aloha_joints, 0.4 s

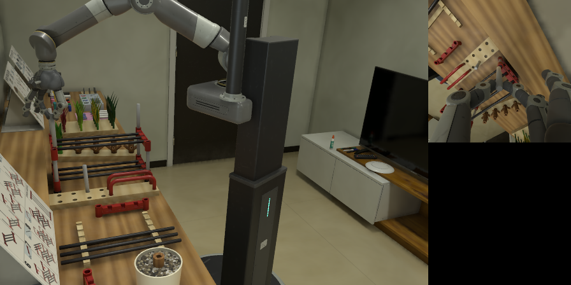R joints -50 54 -8 67 -12 69 0, 547 493 344, 0 0 -100, 93 38 0, 10, tips 0 -18 175, 30 95 176, 0 15 178, -30 94 176. Torso joints 948. Base. Camera -872 1225 846, 59 -72 -36, -75 -65 6
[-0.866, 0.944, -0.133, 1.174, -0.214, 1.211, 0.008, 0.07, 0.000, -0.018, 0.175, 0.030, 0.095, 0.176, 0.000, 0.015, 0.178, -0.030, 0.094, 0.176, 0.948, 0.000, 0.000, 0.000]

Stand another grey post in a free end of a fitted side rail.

[-0.866, 0.970, -0.130, 1.189, -0.195, 1.134, 0.036, 0.00, 0.000, -0.009, 0.172, 0.030, 0.095, 0.176, 0.000, -0.001, 0.172, -0.030, 0.094, 0.176, 0.948, 0.000, 0.000, 0.000]
